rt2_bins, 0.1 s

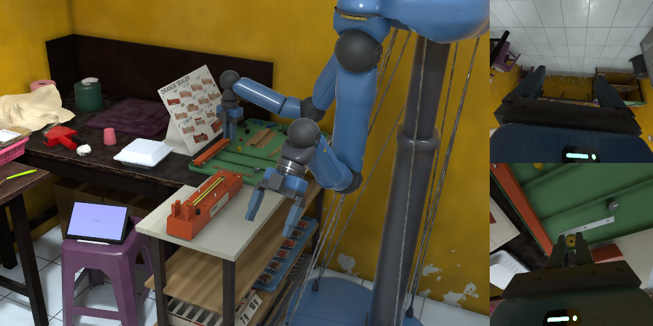R 540 -227 136, 0 -1 -100, -94 34 -1, 19. L 227 544 278, 23 52 -82, -91 41 0, 94. Base. Camera 44 1523 932, 21 -87 -45, -97 -25 2

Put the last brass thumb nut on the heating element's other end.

0 125 146 127 127 128 153 255 128 128 128 128 128 128 0 128 128 128
